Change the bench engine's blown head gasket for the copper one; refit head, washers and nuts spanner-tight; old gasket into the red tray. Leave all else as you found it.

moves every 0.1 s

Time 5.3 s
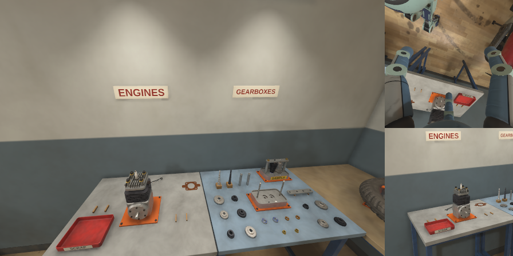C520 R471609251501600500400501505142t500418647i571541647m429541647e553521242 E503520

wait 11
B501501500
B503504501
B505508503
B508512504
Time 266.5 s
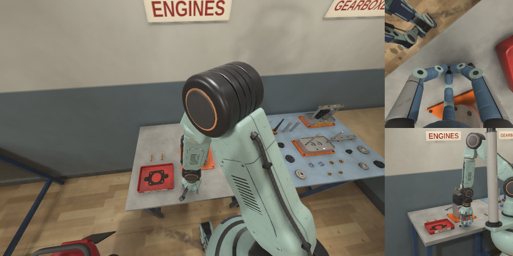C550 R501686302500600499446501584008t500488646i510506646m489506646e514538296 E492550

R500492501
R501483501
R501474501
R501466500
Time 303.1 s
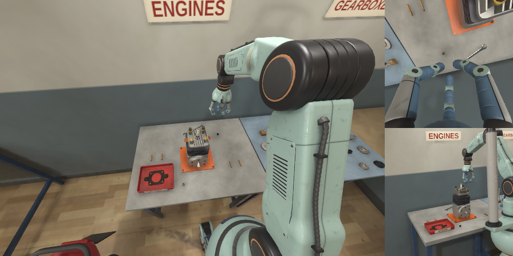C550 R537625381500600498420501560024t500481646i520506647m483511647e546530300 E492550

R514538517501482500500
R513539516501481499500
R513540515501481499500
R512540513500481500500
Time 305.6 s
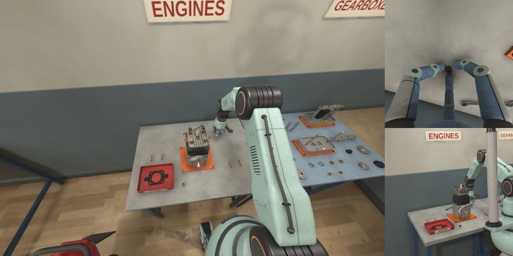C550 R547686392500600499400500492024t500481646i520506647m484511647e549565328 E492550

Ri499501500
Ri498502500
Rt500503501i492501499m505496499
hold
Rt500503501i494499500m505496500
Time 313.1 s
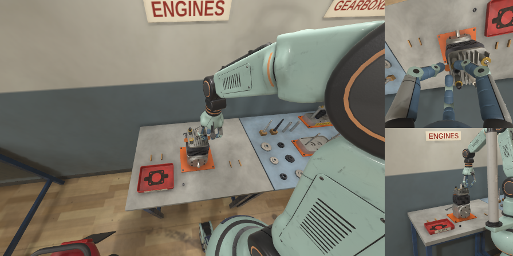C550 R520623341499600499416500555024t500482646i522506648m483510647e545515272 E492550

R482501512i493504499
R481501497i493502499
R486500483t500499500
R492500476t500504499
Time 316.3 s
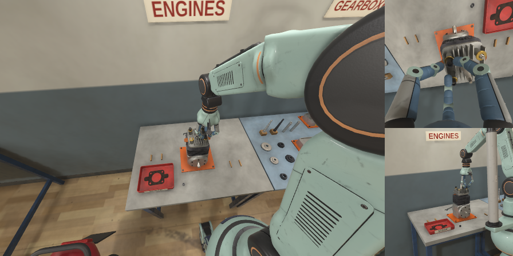C550 R516623344500600499416500555025t500480647i523505648m482508647e544516275 E492550

R487500483
R493500477
R506500483
R521500493
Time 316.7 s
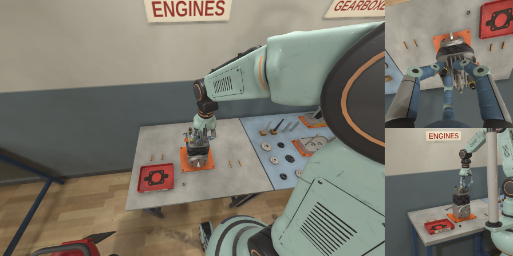C550 R515623337500600500416500555024t500480647i519507647m483510647e545515270 E492550

R523501504m500497500
R516501511m500492499
R501500519m501497499
R489500521
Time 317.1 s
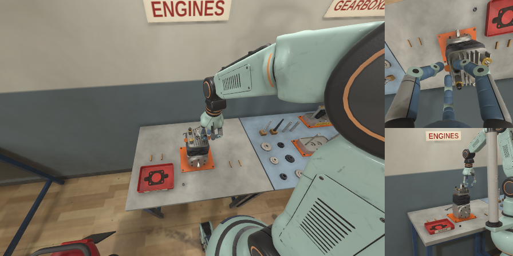C550 R520623341499600499416500555025t500480647i522504647m482509647e545515273 E492550

R488500507i496503500
R493500491
R498500487i496502500
hold
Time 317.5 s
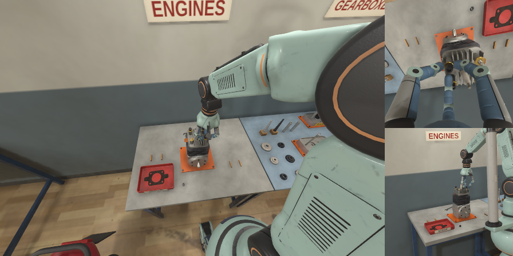C550 R517623340500600499416500555024t500480647i519507647m482509647e545515272 E492550

hold
hold
hold
hold
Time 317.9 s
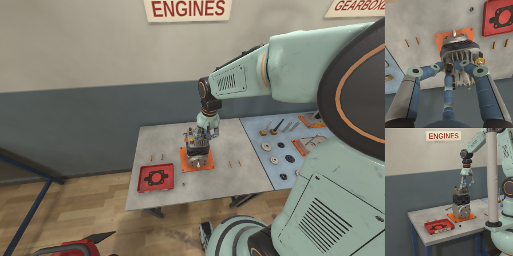C550 R517623340500600499416500555024t500480647i519508648m482509647e545515272 E492550

R493500504
R487501506
R488501496499500500500
R494500485
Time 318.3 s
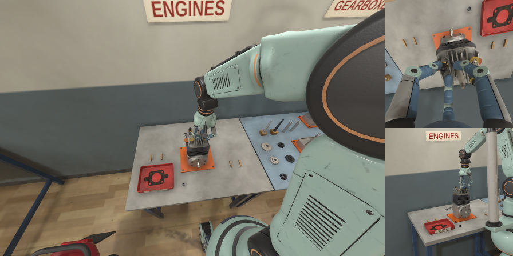C550 R514623341500600499416500555027t500476648i519508648m482509647e543516273 E492550

R508500485
R522500492
R523500503m500498500
R516501512
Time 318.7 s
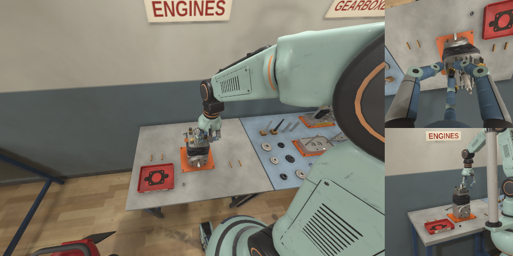C550 R519623337499600499416500555027t500480647i519508648m481514648e546514270 E492550

R501501519m502496499
R489500522
R482500511
R481500497i494504499
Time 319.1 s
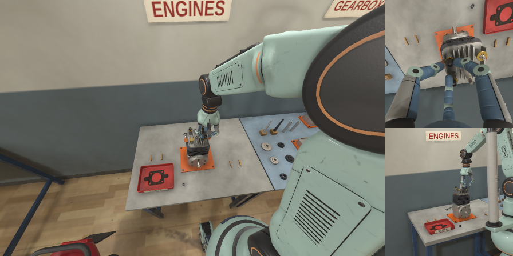C550 R516623344499600498416501555026t500480647i522507648m483510647e544517275 E492550

R486500484
R492500477
R506500482
R521500493
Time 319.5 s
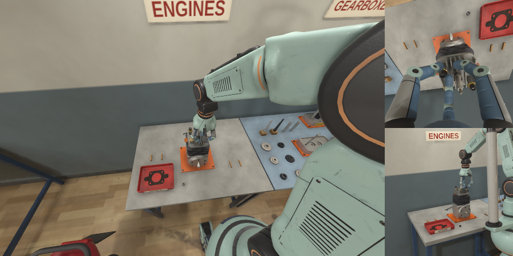C550 R515623337500600499416500555025t500480647i520507647m483511647e545515271 E492550

R523501504
R516501512m499492499
R502500519
R489500522
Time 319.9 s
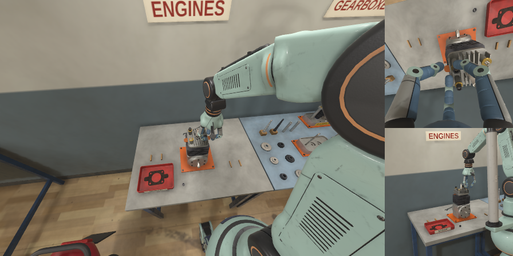C550 R520624341499600498416500555026t500480647i522504647m482510647e545516273 E492550

R482500511i497503500
R481500496
R486500483
R492500477
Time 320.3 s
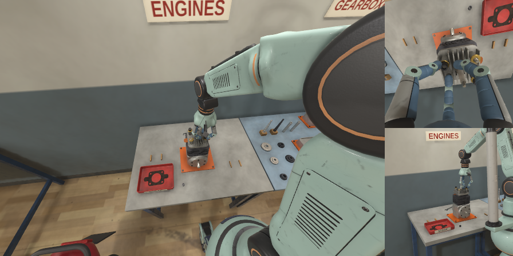C550 R514624341500600498416501555027t500476648i520507647m482510646e543516273 E492550

R506500483t500504499
R521500493500500500500
R523501504m500497500
R516501512
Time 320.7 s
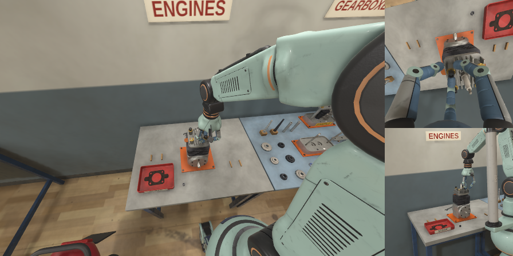C550 R519624337499600499416500554027t500480647i520507647m481514647e546515270 E492550

R502500519
R489500521
R482501511i496504500
R481500497
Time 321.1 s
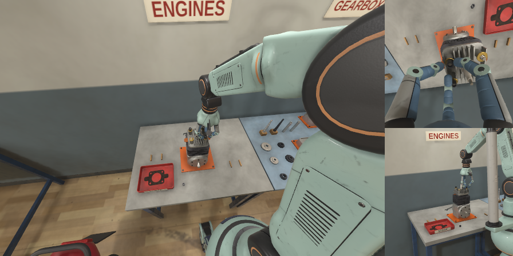C550 R517624344500600498416501554026t500480647i522507648m482508647e544517275 E492550

R486500484
R493500477
R506500483
R521500493
